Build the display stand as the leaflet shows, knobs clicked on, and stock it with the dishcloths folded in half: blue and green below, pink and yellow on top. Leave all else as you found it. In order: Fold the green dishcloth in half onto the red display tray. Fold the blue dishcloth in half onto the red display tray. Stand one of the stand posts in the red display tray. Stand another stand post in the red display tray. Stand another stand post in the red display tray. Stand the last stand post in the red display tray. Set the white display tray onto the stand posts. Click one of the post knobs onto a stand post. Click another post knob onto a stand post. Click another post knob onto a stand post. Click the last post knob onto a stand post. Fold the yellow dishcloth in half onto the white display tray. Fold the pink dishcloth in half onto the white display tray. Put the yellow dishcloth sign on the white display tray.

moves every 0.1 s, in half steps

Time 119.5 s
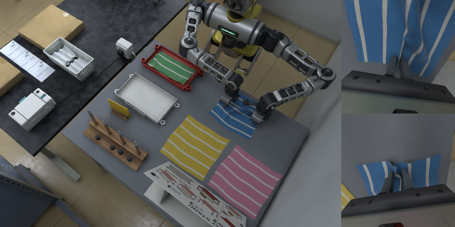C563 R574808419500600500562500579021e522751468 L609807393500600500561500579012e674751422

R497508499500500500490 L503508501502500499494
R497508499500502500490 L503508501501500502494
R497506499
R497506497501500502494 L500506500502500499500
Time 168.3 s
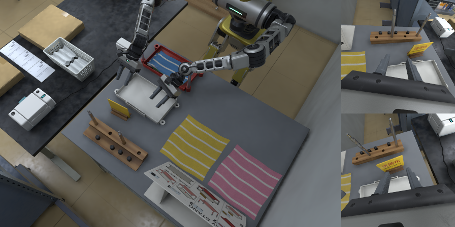C563 R441767427456570444422500562044e479726529 L481768400433558455444500583044e588717427

B515500500
B529500500
B543500500
R497504499 B552500500
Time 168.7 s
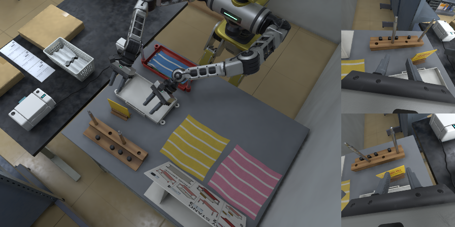C563 R431767416455569443422500562044e471726520 L472768389432558454444500583044e580717418

B556500500
B554500500
B548500500
B538500499
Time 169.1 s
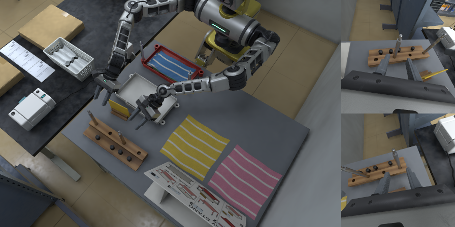C563 R416767398456570444422500562044e456726502 L457769371433558455444500583044e565717400

B525500499
hold
hold
hold
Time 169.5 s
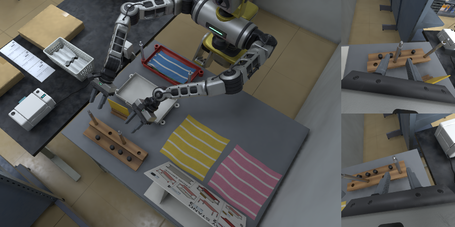C563 R414767396455570444422500562044e452726497 L454768368432558455444500583044e560717395

hold
hold
hold
hold
R498502496 L497502497499502503500
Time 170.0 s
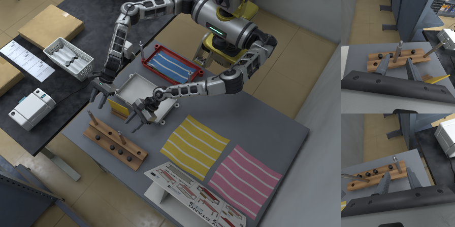C563 R413767396455570444422500562044e452726498 L454768368432558455444500583044e561717395

R494504492 L493504494497504503500
R492506486498498501500 L486506488494508507500
R490508480497498503500 L479508487494510511500
R487514479 L478512483497508508500
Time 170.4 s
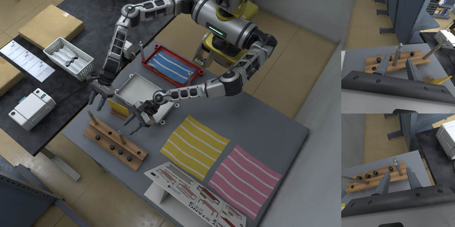C563 R412768393455568443421500562044e453727495 L451770366427553457449500586044e560720394

R486518478 L478514483
R486518482 L479514485498500501500
R487516484 L478514489
R487518484 L480514489
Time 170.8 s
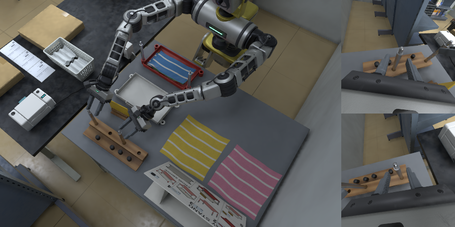C563 R409772389455568442421500561044e456730489 L446773363426552457450500587044e556726398

R487518484 L479514487
R489518483 L478516488
R489520483 L478514489
R488518486 L480512489
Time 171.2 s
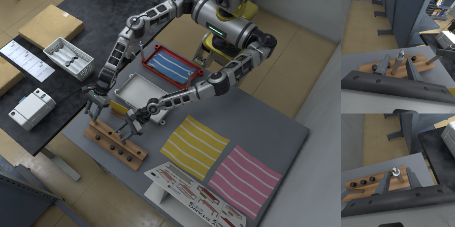C563 R406776385455568443421500562044e459733482 L442776360426552457450500587044e550732403

R491514489 L485510489
R494508492 L491508493
R496504495 L494504496
hold
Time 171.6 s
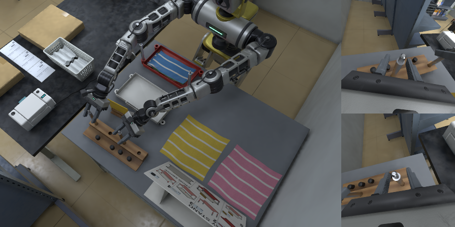C563 R404779383455568442421500562044e463735478 L439778358426552457450500587044e545738409

R499502498
hold
hold
R498500501500500500460 L500500500500500500460
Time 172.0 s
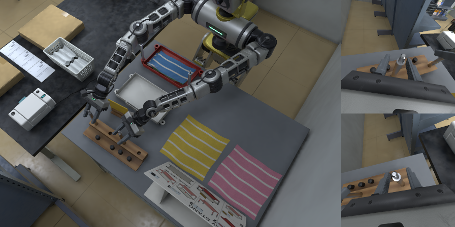C563 R404779383455568442421500562044e463735478 L439778358426551457450500587044e545738410

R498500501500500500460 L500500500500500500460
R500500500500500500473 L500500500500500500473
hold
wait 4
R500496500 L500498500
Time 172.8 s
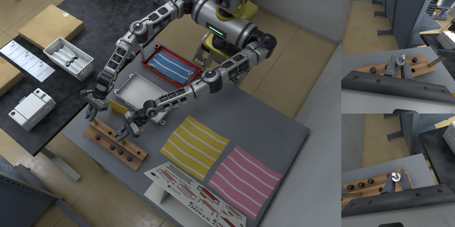C563 R404779383455568442421500561015e463735478 L439778358426551457450500587015e545738410

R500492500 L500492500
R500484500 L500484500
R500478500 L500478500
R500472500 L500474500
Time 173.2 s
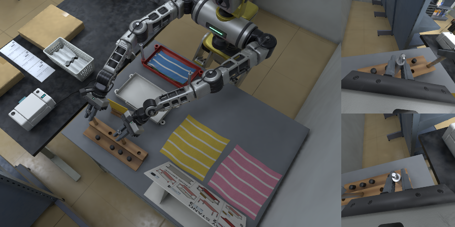C563 R404776383455568442421500561016e463734478 L439775358426551457450500587015e546736409

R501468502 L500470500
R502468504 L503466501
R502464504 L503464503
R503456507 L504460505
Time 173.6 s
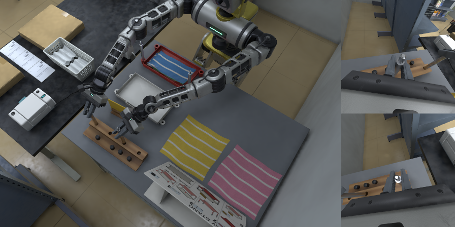C563 R404769383455568442421500562015e462730479 L439768359426551457450500587015e548731406

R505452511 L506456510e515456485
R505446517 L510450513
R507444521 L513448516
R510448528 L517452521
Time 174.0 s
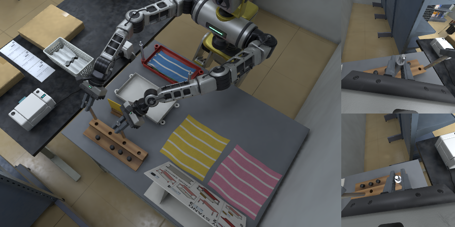C563 R405757387455568442421500562015e458724485 L441757361426551457450500587015e552721402

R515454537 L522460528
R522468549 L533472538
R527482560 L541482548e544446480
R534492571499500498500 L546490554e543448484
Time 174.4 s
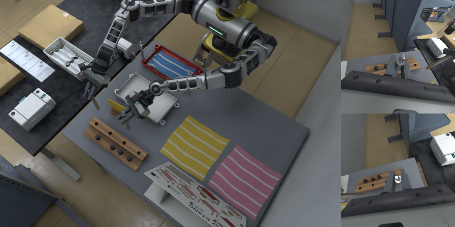C563 R409750396455568442421500562015e452719499 L447751368426551457450500587015e560710398

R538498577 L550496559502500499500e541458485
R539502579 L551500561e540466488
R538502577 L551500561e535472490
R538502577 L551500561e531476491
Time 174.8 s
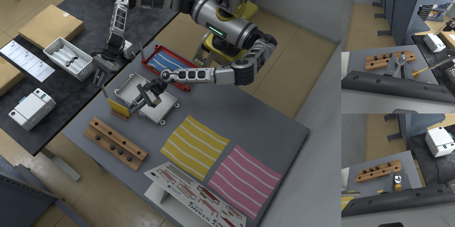C563 R419750415455568442421500562015e448719518 L460750383426551457450500587015e569701395

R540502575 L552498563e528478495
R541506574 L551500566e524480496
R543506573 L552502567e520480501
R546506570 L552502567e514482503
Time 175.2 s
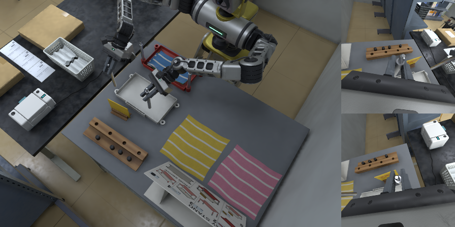C563 R428750431455568442421500562015e448720535 L471750397426551457450500587015e575697394

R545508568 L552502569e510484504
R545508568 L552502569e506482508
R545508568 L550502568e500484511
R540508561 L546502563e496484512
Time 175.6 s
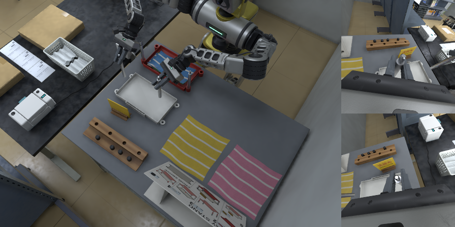C563 R438752447455568442421500562015e452723549 L483750412426551457450500587015e577693395

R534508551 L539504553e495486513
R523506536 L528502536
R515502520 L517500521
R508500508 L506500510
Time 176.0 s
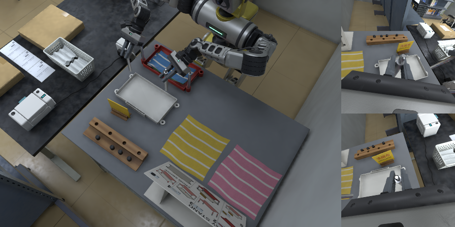C563 R444753455455568442421500562015e455725557 L490750421426552457450500587015e576691397

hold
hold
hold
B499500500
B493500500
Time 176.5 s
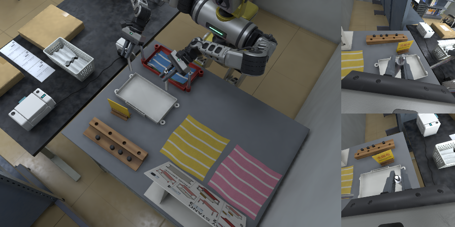C563 R444753455455568442421500562015e455725557 L490750421426552457450500587015e576691398

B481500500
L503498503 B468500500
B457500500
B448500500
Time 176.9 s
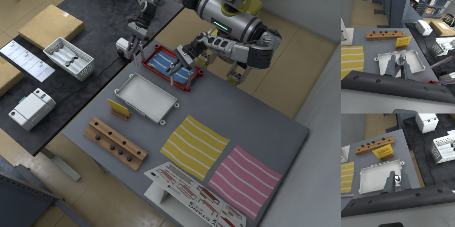C563 R453753465455568442421500562015e463725567 L499751431426552457450500587015e584691407

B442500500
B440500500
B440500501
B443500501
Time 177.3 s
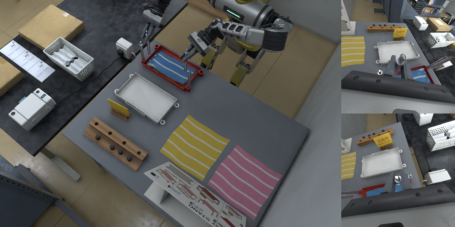C563 R470753485455568442421500561015e480726587 L516750451426552457450500587015e601691428

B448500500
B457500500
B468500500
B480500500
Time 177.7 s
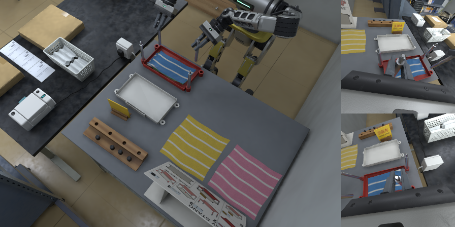C563 R482753500455568442421500561015e493726602 L528750466426551457450500587015e614691443

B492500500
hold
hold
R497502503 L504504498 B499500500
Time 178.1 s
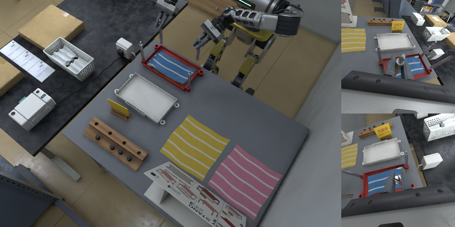C563 R484753502455568442421500561015e494725604 L530751468426552457450500587015e615691444

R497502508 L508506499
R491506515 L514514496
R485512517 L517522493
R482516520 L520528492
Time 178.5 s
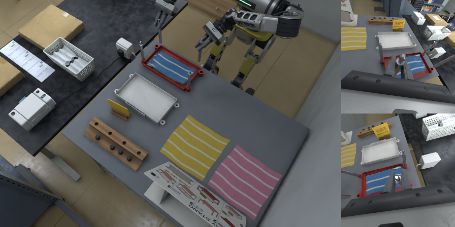C563 R482755505455568442421500561015e496727607 L533754467426552457450500587015e616692443

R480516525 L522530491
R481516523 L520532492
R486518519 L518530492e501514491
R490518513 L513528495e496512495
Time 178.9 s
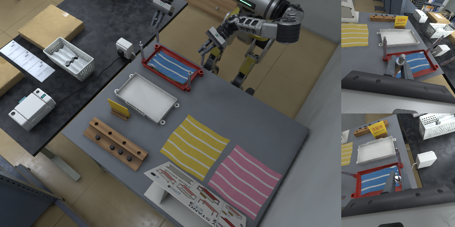C563 R478758510455568442421500561015e500729613 L537761465426552457450500587015e617696440

R494518507 L507528497e491516495
R497520503 L504528498e490518496
R499520503 L503528501e487518499
R501518502 L503524501
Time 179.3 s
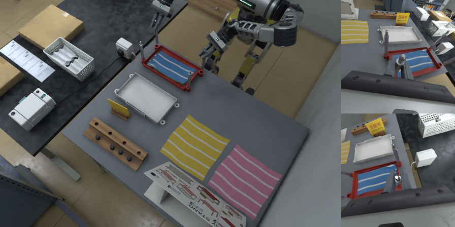C563 R477763511455568442421500561015e501730615 L538767465426552457450500587015e615700439

R500514500 L502520499
R500508500 L500514500
R500506500 L500508500
hold
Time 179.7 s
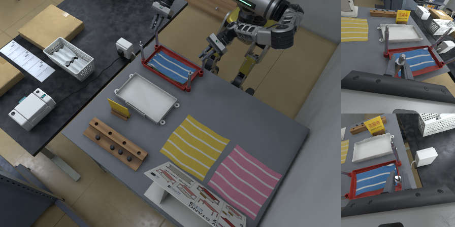C563 R477765511455568442421500561015e501731615 L539770465426552457450500587015e614703439

hold
hold
R497502499 L499502498
R496504495 L498504496
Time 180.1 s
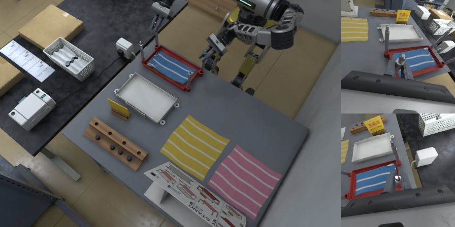C563 R477766511455568442421500561015e501731615 L539771465426552457450500587015e614703438

R496504495 L498504494
R498504496 L498504496
hold
R500500500
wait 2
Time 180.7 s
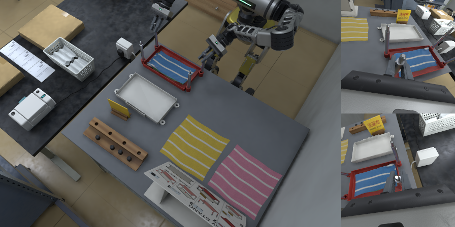C563 R476767510455568442421500561015e500731614 L538771464426552457450500587015e614703438

R500500500 L498500501
R499500498 L497502499
R499502498 L497502499
R500504500 L500504500
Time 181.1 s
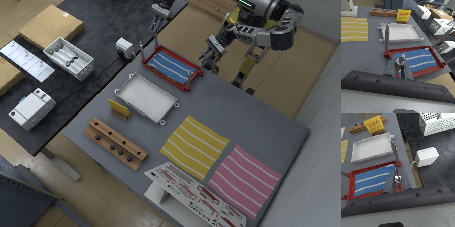C563 R476767510455568442421500561015e500731614 L538772464426552457450500587015e613704438

R500504500 L500504500
R500504500 L500504500
R500504500 L500504500
R500504500 L500506500
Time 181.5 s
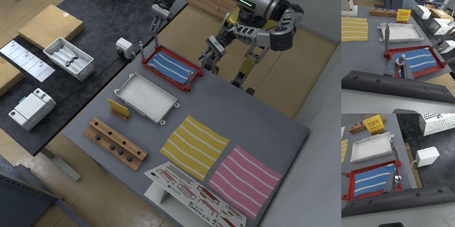C563 R476768510455568442421500561015e500731614 L538772464426552457450500587015e613704438

R500506500 L500508500
R500500500 L500500500
hold
hold
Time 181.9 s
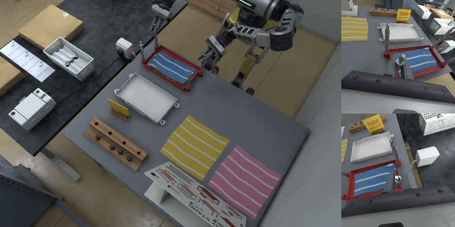C563 R476768510455568442421500561015e500731614 L538772464426552457450500587015e613705438

hold
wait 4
L499498498
hold
L497498497
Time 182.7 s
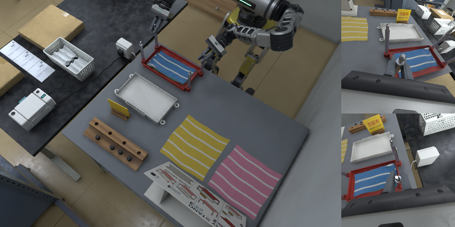C563 R476768510455568442421500561015e500731614 L538772464426552457450500587015e613704438

L497500499
L500502500
R500502500 L500504500
L500504500
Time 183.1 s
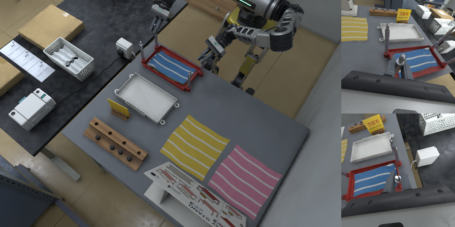C563 R476768510455568442421500561015e500731614 L537773464426552457450500587015e613705438

R500504500 L500504500
R500504500 L500504500
L500504500
R500502500 L500504500
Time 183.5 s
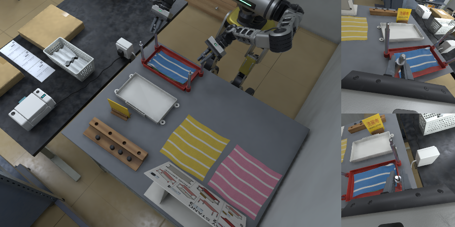C563 R476769510455568442421500561015e500731614 L537774463426552457450500587015e613706438

R500506500 L500506500
R500508500 L500508500
R500508500 L502510499
R500508500 L503508501
